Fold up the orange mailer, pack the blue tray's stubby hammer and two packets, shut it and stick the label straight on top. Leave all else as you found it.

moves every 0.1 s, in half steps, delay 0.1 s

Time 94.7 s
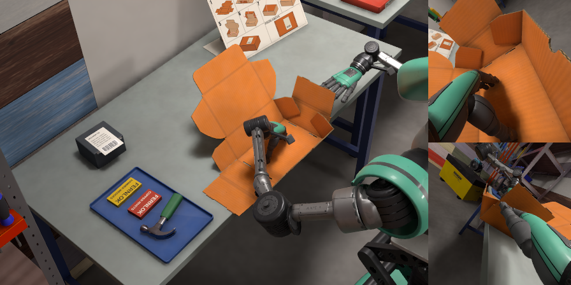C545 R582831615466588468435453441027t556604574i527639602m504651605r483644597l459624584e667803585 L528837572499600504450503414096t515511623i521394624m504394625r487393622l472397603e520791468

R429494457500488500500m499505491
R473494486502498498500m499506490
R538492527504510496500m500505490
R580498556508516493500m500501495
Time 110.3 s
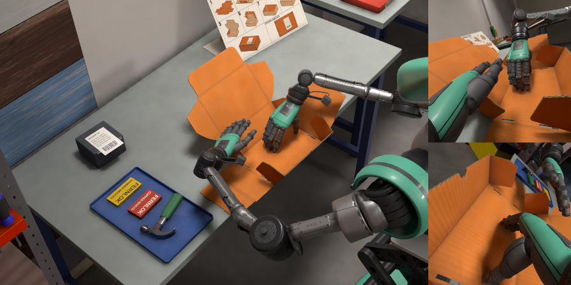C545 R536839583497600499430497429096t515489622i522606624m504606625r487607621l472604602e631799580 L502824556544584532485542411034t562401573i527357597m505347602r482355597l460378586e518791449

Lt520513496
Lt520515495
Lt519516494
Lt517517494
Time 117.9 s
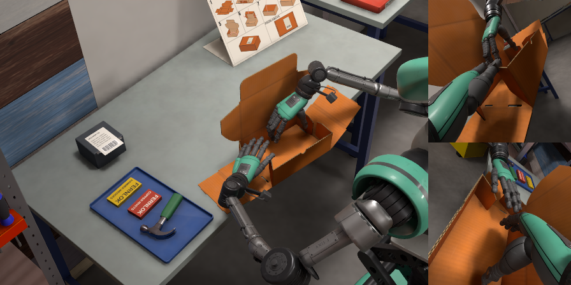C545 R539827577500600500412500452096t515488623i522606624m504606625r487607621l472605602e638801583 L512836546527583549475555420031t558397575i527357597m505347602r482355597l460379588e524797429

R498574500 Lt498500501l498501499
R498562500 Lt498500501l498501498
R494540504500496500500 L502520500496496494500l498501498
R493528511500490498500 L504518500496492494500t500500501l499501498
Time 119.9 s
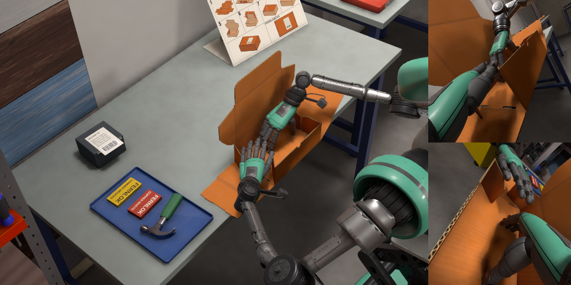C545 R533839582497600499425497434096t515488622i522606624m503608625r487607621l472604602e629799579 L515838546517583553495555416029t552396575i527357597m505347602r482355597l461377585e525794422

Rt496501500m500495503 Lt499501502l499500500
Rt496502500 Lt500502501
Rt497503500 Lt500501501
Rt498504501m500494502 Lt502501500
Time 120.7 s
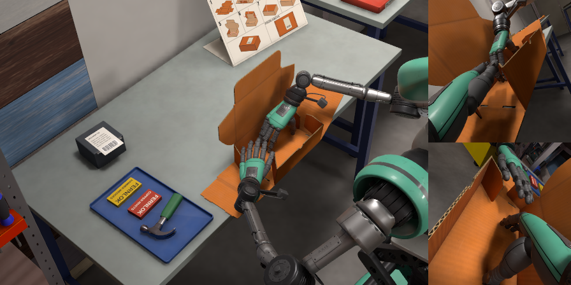C545 R533839582497600499425497434096t514489622i522606624m504609626r487607621l472604602e629799579 L515838546517583553495555416029t553396575i527357597m505347602r482355597l460377585e526794422

Rm501492501 Lt499500501
Rm500491502 L498508502t499500501
hold
Rm500490502 Ll499501501
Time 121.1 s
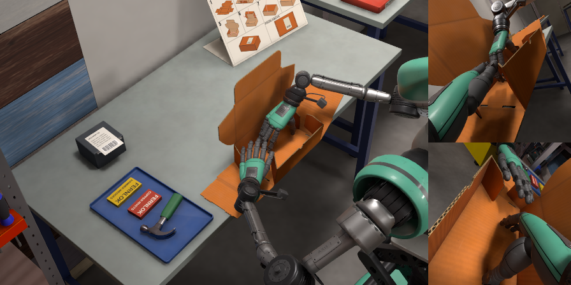C545 R532839582497600499425497434096t514488622i522606624m504608625r487607621l472604602e629799579 L515838545517583553495555416028t551395575i527357597m505347602r482355597l460377585e526794422

hold
Rt501504501m501490503 Lt500501500
Ll500502502
Rm501489503
Lt503501500
hold
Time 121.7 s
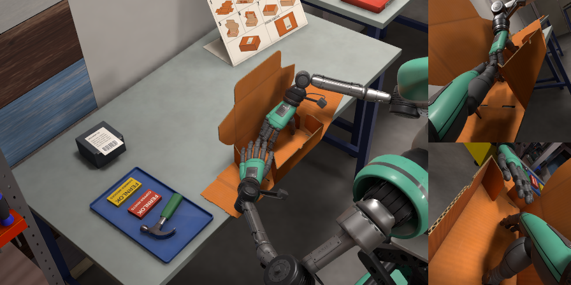C545 R532839582497600499425497434096t515488622i522606624m504608625r487607621l472604602e629799579 L515838545517583553495554416029t550395574i527357597m505347602r482355597l460378586e526794422

Rm500488502 Lt504501500
hold
Lt503501501
Rm501487503 Lt501501501
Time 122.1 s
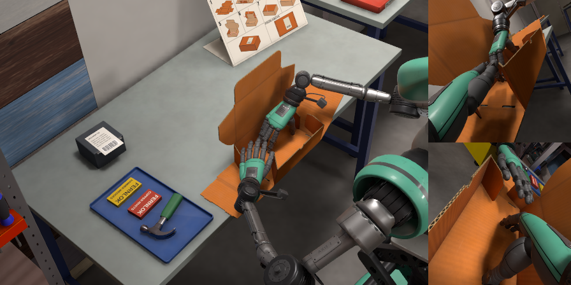C545 R532839582497600499425497434096t515488622i522606624m504608625r487607621l472604602e629799579 L515838545517583553495554416029t553395573i527357597m505347602r482355597l460378586e526794422

Rt501504500 Ll500500501
Lt499501502l501500500
Rm501486503 Lt501501502l500500501
Ll500501500
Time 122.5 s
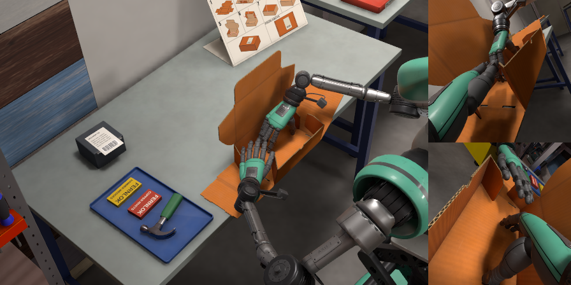C545 R532839582497600499425497434096t515489622i522606624m504608625r487607621l472604602e629799579 L515838545517583553495554416029t553396573i527357597m505347602r482355597l460377585e526794422

Rt501503501 Ll499498497
Lt499501502l500499498
Rm500486502 Lt498501502
Rt501503501m500486502 L498506502498500500500
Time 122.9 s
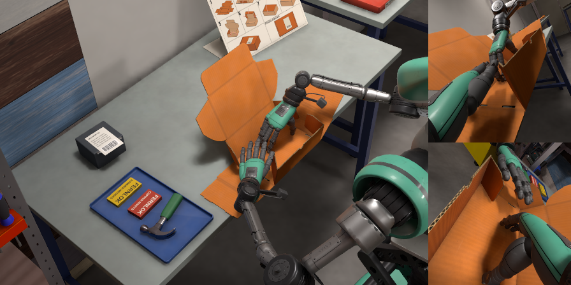C545 R532839582497600499425497434096t515489622i522606624m504607625r487607621l472604602e629799579 L515838546517583553495554416029t553395574i527357597m505347602r482355597l460377585e525794422

Lt500501502
Lt502502502
Lt501501502
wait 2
Rm500486502 Lt500501502
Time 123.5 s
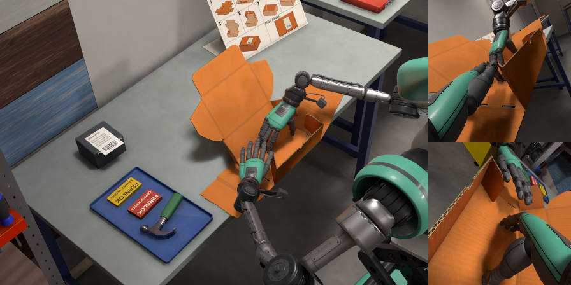C545 R532839582497600499425497433096t515489622i522606624m504607625r487607621l472604602e629799579 L515838545518583552496554416028t551395574i527357597m505347602r482355597l460377585e525794422

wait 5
Lt501501501
Rt502503501
hold
Rm501486502
hold
hold
Rt501504501 Lt500501501
hold
hold
hold
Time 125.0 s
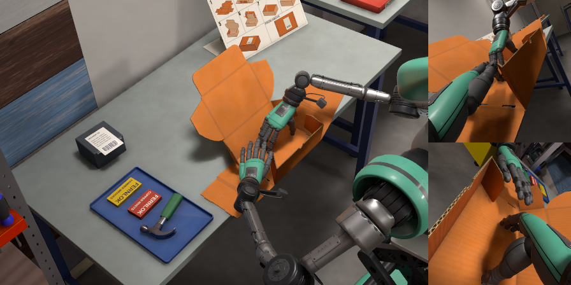C545 R532839582497600499425497433096t516488622i522606624m504606625r487607621l472604602e629799579 L515838545518583552496554416028t550395574i527357597m505347602r482355597l460377585e525794422

Lt502501501
Rm500487503 Lt503501501
Lt502501501
Lt501501501
Lt500501501
hold
Lt501501502
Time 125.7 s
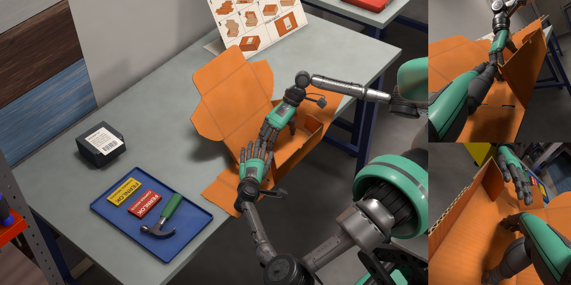C545 R532839582497600499425497433096t516489622i522606624m504606626r487607621l472604602e629799579 L515838545518583552496554416028t550395574i527357597m505347602r482355597l460377585e525794422

Rm500487502 Lt503501501
Rt500503501 Lt502501502
Lt500501501
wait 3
Lt503502502
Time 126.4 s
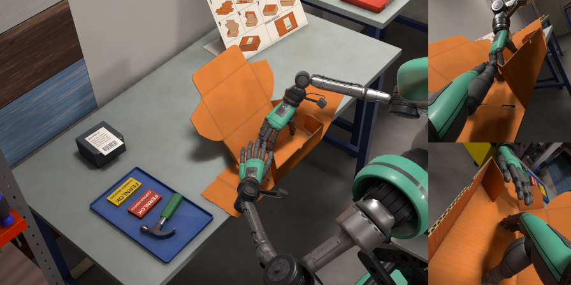C545 R532839582497600499425497433096t515488623i522606624m504606625r487607621l472604602e629799579 L515838545518583552496554416028t550395574i527357597m505347602r482355597l460377585e525794422

Lt502501502
L500490502t503502502
Rm500488502 L498472502t501501502
L496456504t499500501
L494454504498502498500t501499499e484470497
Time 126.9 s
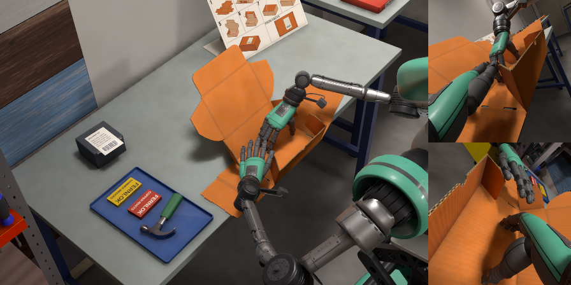C545 R532839582497600499425497433096t515489623i522606624m504606625r487607621l472604602e629799579 L515835545518583552495554416030t552396576i527357597m505347602r482355597l460377585e525792422

L489462515495506492500t503500499e481480517
L476474526489510485500
L465482537484514479500t502500499
L461488541482516477500
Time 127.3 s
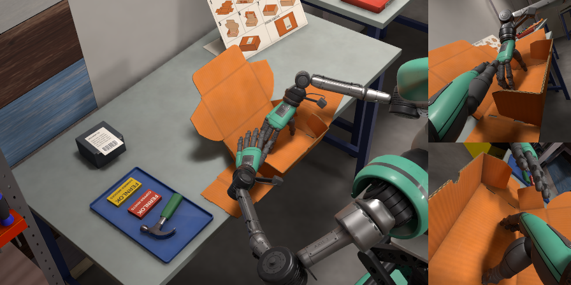C545 R532839582497600499425497433096t515489623i522606624m504606625r487607621l472604602e629799579 L513827548524584548495551414029t554396575i527357597m505347602r482355597l460377585e521789425

L461490543482518475500
L463492543482518475500t501500500
Rm500488502 L474494532489512481500
Lt501501500
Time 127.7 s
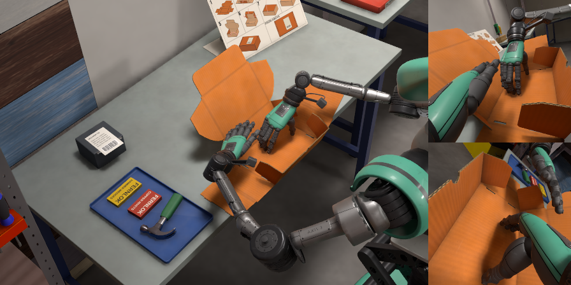C545 R532839582497600499425497433096t515489623i522606624m504606625r487607621l472604602e629799579 L506824555544583533491541409029t556396574i527357597m505347602r482355597l460377585e518791444

Rm500489502 L494502502498500500500t499500500
hold
hold
hold
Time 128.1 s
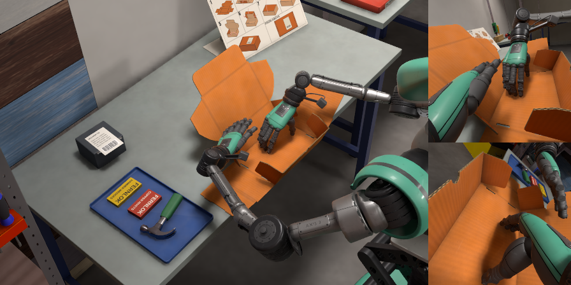C545 R532839582497600499425497433096t515489623i522606624m504606625r487607621l472604602e629799579 L505824557547583530490539408030t557397574i527357597m505347602r482355597l460377585e517790449

Lt501500500
Rt500503500 Lt501500500
L476498480495502508500
L446494450488504523500t499500500
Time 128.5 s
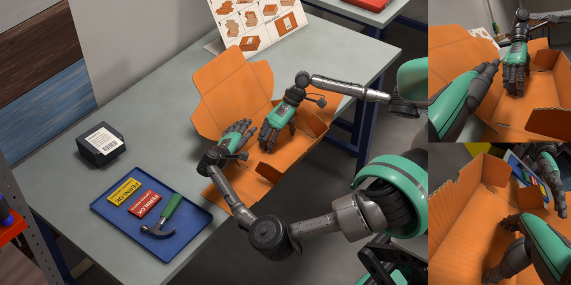C545 R532839582497600499425497433096t515489623i522606624m504606625r487607621l472604602e629799579 L505824557547583530490539408030t557396574i527357597m505347602r482355597l460377585e517790449

L427488429484506533500
Rt500504501 L422488425485506535500e485456465
L422490425484506533500
L423490427482506533500
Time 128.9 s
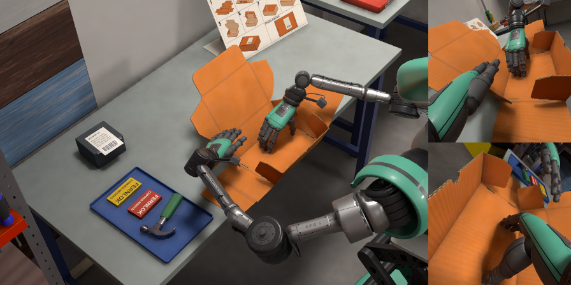C545 R532839582497600499425497433096t515489622i522606624m504607625r487607621l472604602e629799579 L491822543530593521480527406030t555396574i527357597m505347602r482355597l460377585e515783442

L431496433482506533500
L440498444482506531500
L459510467480506524500
L482518495479504514500
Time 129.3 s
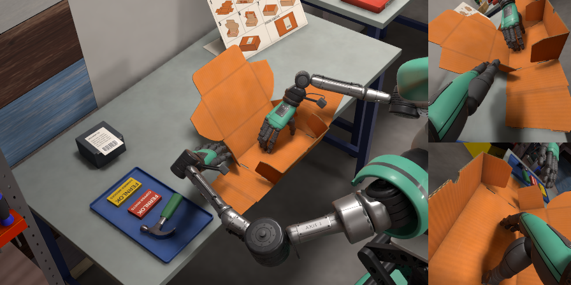C545 R532839582497600499425497434096t515489622i522606624m504606625r487607621l472604602e629799579 L476821528507599508472510405030t556396574i527357597m505347602r482355597l460377585e514778437

L499528512480504507500
L503528516480504507500
L517534513482506507500
L535540512486510507500
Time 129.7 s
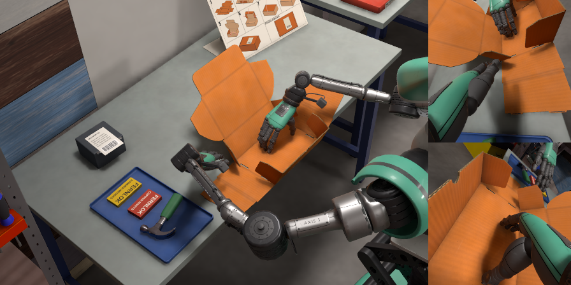C545 R532839582497600499425497434096t515489622i522606624m504606625r487607621l472604602e629799579 L474826528499600494469494405030t556396574i527357597m505347602r482355597l460377585e513777442

L557528510490514503500e501500492
L571498515496516500500
Rt500504501 L572482531494510502500
L568484549486502505500
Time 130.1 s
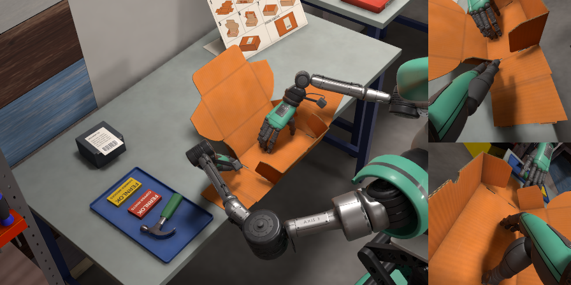C545 R532839582497600499425497433096t515489622i522606624m504606625r487607621l472604602e629799579 L485830530494599487461486409030t556396574i527357597m505347602r482355597l460377585e513777442

L564494559482490505500
L564506557480478505500
Rm500489503 L558514558480472507500m500499499
L545512561478470508500r501501501
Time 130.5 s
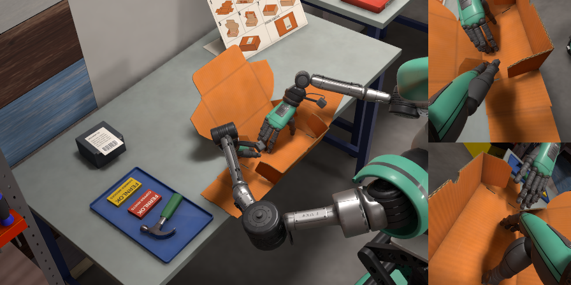C545 R532839582497600499425497434096t515489622i522606624m504606625r487607621l472604602e629799579 L499828539492596475467474409029t556396574i527357597m504347603r482355597l460377585e512777450

L525508546482478505500r501501502
L510504523492490501500
hold
Rm500488502 Lr499498498
